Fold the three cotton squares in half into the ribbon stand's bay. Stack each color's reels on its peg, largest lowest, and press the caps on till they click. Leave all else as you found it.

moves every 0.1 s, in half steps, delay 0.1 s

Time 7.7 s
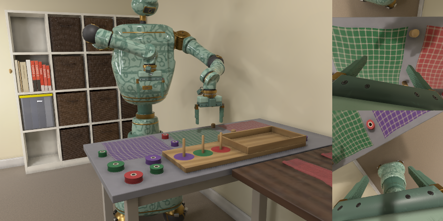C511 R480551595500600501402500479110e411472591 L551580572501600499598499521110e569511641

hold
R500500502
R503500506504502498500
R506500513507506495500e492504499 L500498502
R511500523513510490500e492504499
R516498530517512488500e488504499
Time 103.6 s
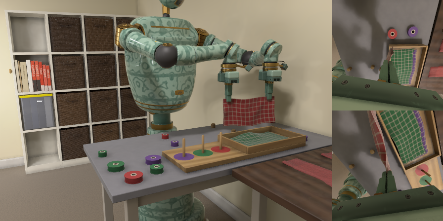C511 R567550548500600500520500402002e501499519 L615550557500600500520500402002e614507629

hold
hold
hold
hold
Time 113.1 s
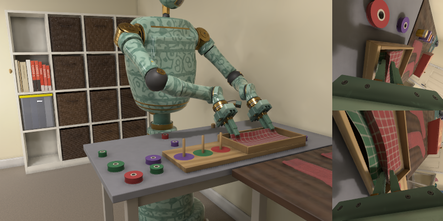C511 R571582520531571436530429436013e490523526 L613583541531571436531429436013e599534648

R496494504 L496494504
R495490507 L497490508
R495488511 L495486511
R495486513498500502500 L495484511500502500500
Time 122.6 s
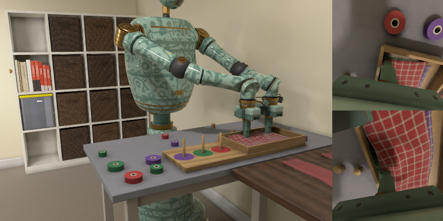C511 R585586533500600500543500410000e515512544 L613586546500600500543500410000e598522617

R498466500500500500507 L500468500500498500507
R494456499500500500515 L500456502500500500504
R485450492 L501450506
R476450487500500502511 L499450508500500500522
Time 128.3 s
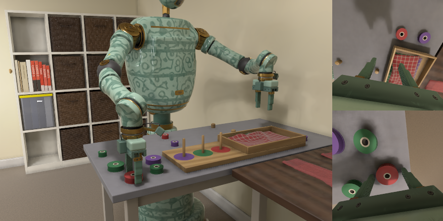C511 R475592447500600499543500410072e446514509 L611561558500600500544500410062e610516631

R500498500
R500498500500500500494
hold
R500500502500500498494
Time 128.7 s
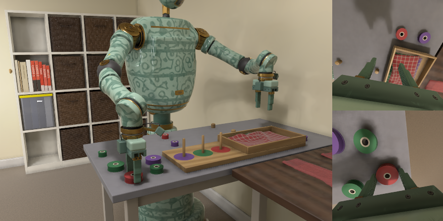C511 R475592446499600499543500410060e446514509 L611561558500600500544500410062e610516631

R500500502
R498500502500500500494
hold
hold
R500500500
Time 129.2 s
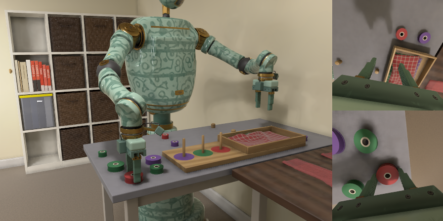C511 R475592447500600499543499410057e446514509 L611561558500600500544500410062e610516631

hold
hold
R500492502
R500484502
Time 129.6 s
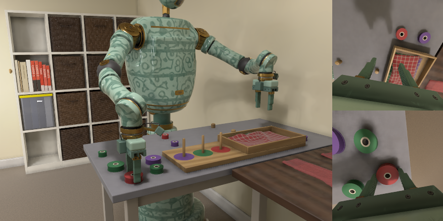C511 R475591447500600499543499410057e445514509 L611561558500600500544500410062e610516631

R500470504
R503460508
R505454511502498500500
R512452515
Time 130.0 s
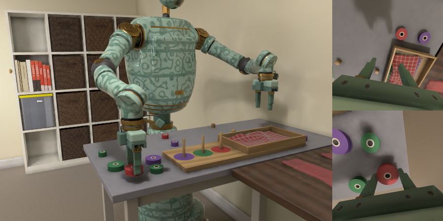C511 R476583448500600499544500410057e440511509 L611561558500600500544500410062e610516631

R523452523
R534454532
R541456539
R545456543
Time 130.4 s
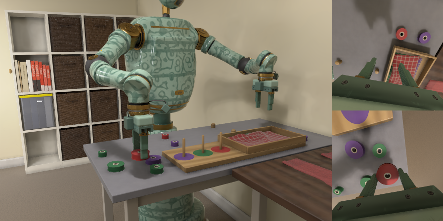C511 R483573455500600500544500410057e435509509 L611561558500600500544500410062e610516631

R547456543
R551460542
R557470544
R564480545
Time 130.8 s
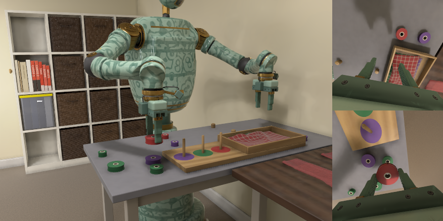C511 R492565463500600500544500410057e435507508 L611561558500600500544500410062e610516631

R570490546
R574498546
R576500545
R576500545
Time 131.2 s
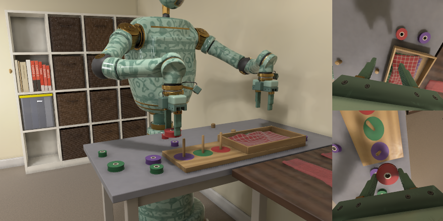C511 R510564475499600500544501410057e445509507 L611561558500600500544500410062e610516631

R576498543500500498500
R574498546
R574498548
R574500546
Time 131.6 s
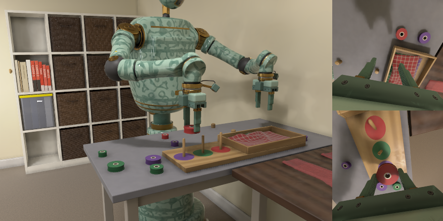C511 R527564485500600500544500410057e457511507 L611561558500600500544500410062e610516631

R574500544
R569502542
R561504537
R554506532
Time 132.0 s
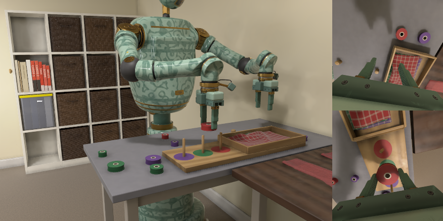C511 R540564493500600500544500410057e468511509 L611561558500600500544500410062e610516631

R545508525
R537510520
R526508515
R517504510
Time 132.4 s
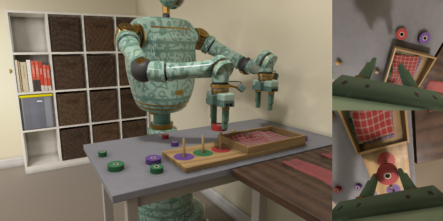C511 R550566498500600500544500410057e478512512 L611561558500600500544500410062e610516631

R509500505
hold
hold
hold
R498502500
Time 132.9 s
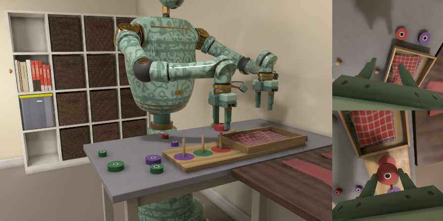C511 R552567499500600500544500410057e480512513 L611561558500600500544500410062e610516631

R498504502
R498506504500502500500
R500508504
R500510502
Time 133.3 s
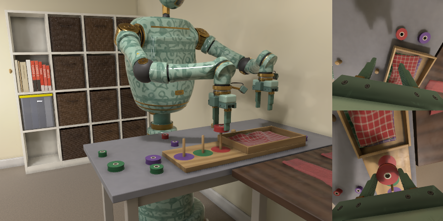C511 R552568500500600500543500410057e480513514 L611561558500600500544500410062e610516631

R498510500
R498510500498500500500
R500510500
R500510502
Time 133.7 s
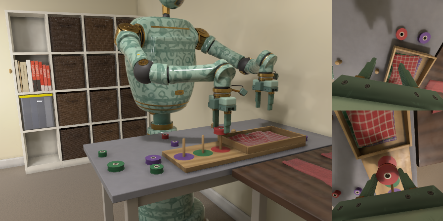C511 R552571500500600500543500410057e480514514 L611561558500600500544500410062e610516631

R498510502
R498510500
R500510500
R500510500
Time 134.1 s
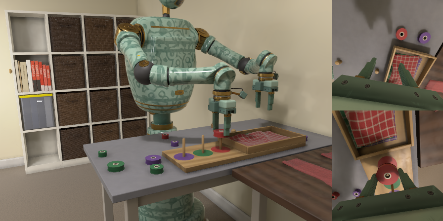C511 R552573500500600500543500410057e480515515 L611561558500600500544500410062e610516631

R498510500
R498510502
R500510502
R500510500
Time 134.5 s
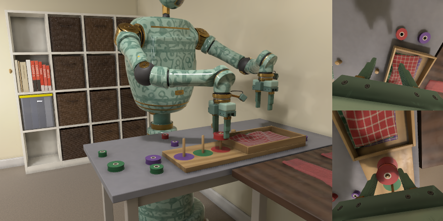C511 R551575500500600500543500410057e480516515 L611561558500600500544500410062e610516631

R500510500
R500508502
R498508502
R498510500
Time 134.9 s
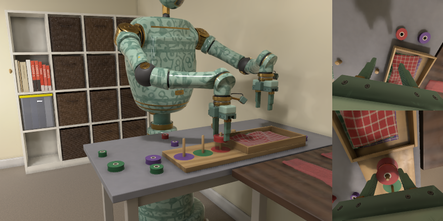C511 R552578500500600500543500410057e481517516 L611561558500600500544500410062e610516631

R500510500
R500510500
R498510500
R498510500
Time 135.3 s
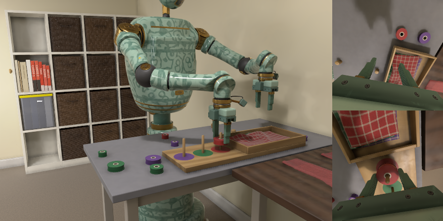C511 R552580500500600500543500410057e481518517 L611561558500600500544500410062e610516631

R500510500
R500510500
R498510502
R498510502
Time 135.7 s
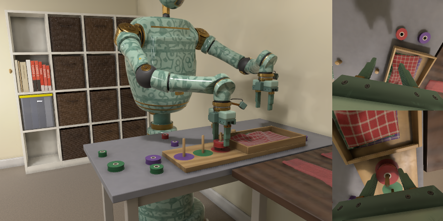C511 R551583500500600500543500410057e481519518 L611561558500600500544500410062e610516631

R500510500
R500508500
R500508502
R500510502
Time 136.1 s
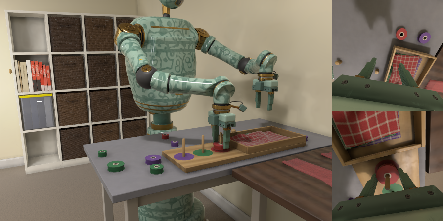C511 R551585500500600500543500410057e482520518 L611561558500600500544500410062e610516631

R500510500
R498510500
R498498500
hold
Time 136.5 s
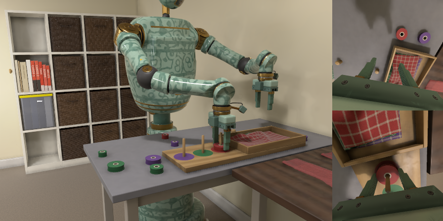C511 R552586500500600500543500410057e482520519 L611561559500600500544500410062e610516631

hold
hold
hold
hold
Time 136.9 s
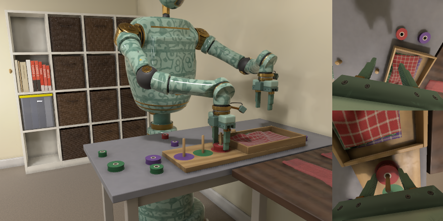C511 R551586500500600500543500410057e482520519 L611561559500600500544500410062e610516631

R500500500500500500515
hold
hold
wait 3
R500490500
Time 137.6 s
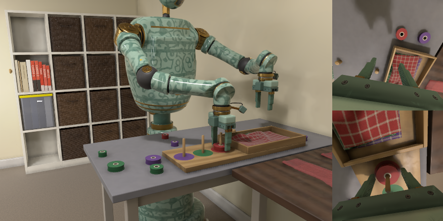C511 R552586500500600500543500410072e482520519 L611561558500600500544500410062e610516631

R500480500
R500466500
R498456500
R496448500
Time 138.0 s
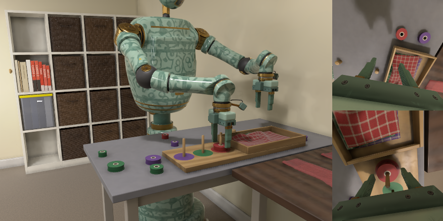C511 R552582500500600499543499410072e481519518 L611561558500600500544500410062e610516631

R492448499
R483448496
R471452491
R454462487
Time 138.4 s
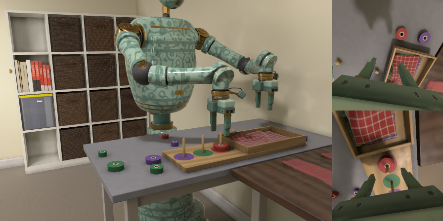C511 R549569499500600499543499410072e476514512 L611561558500600500544500410062e610516631

R438476485502500500503
R423490481
R415498476
R413504476
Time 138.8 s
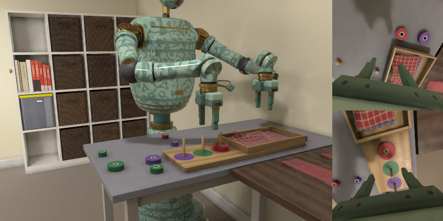C511 R534565495501600500543499410075e460513508 L611561558500600500544500410062e610516631

R413504476
R413504478
R413504478
R413504476
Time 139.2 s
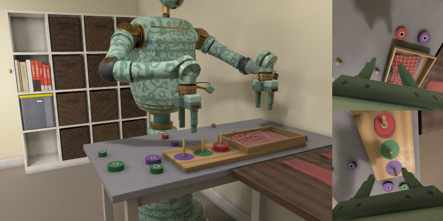C511 R517566490501600500543500410075e446511508 L611561558500600500544500410062e610516631

R413506476
R423514479
R434524484
R448532486500500502500
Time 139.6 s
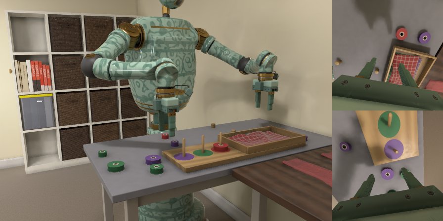C511 R498568485501600500543500410075e430508510 L611561558500600500544500410062e610516631

R460538489
R475532493
R483520496
R492508499
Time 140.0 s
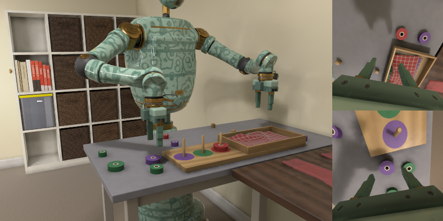C511 R489576482500600501543501410075e425508513 L611561558500600500544500410062e610516631

hold
hold
R500508500
R498518502500498500500
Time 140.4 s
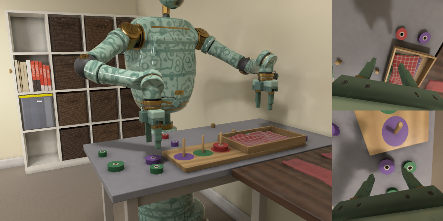C511 R488577482500600500543500410075e424508513 L611561558500600500544500410062e610516631

R498528504
R498536502
R498536502
R498532502
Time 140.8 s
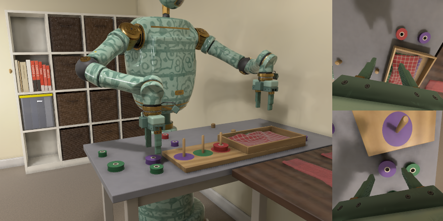C511 R488583482500600500544500410075e425511514 L611561558500600500544500410062e610516631

R500530500
R500528500
R500520502
R498512502498500500500
